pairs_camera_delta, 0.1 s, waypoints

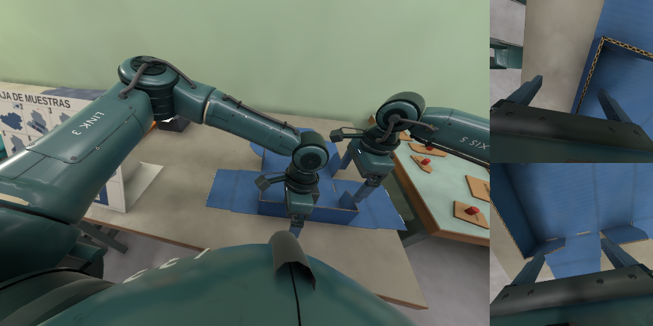R 294 50 458, -1 71 70, 12 -70 71, 107. L 118 144 434, -2 80 60, 13 -59 79, 106. Base. Head 12 46. Camera 445, 0 -69 -72

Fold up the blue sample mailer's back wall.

R: position x=+2 y=+10 z=+8 rotation rx=+1.5 ry=+0.5 rz=-0.4 grip=+1 | L: position x=+6 y=-34 z=+35 rotation rx=-0.4 ry=+0.4 rz=+0.7 | base forward=-1 left=+0 turn_left=+0.0 | head pan=-0.2 tilt=+0.0
